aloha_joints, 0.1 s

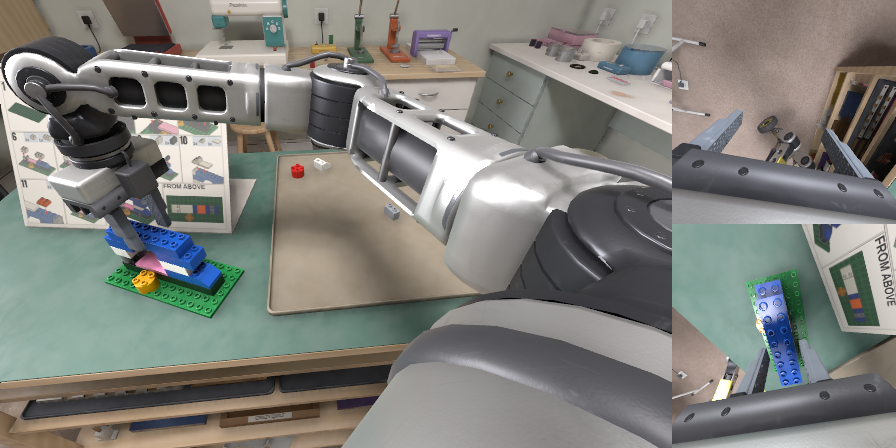R joints 88 24 -80 79 -94 99 30, 512 -105 110, 0 0 -100, 42 -91 0, 42. L joints 98 99 -86 113 -87 101 -120, 301 471 123, 0 0 -100, 72 -69 0, 110. Torso joints 326. Base. Head -47 42. Camera 97 -61 406, 51 -54 -67, -73 -68 0
[1.703, 1.736, -1.508, 1.973, -1.516, 1.755, -2.095, 1.00, 1.540, 0.414, -1.392, 1.372, -1.633, 1.732, 0.520, 0.39, 0.326, 0.000, 0.000, 0.000, -0.820, 0.734]

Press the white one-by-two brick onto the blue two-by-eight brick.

[1.704, 1.736, -1.507, 1.975, -1.515, 1.757, -2.093, 1.00, 1.578, 0.482, -1.361, 1.458, -1.589, 1.786, 0.526, 0.39, 0.326, 0.000, 0.000, 0.000, -0.819, 0.734]
